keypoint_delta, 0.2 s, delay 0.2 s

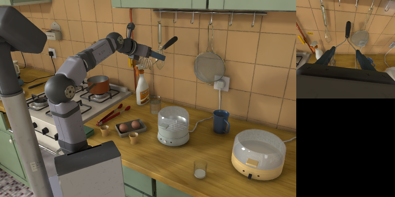R 18 325 1145, 58 43 69, 75 4 -66, 88. Camera 734, -2 43 90, 100 4 0

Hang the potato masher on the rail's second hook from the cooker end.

R509489514487483505486476536
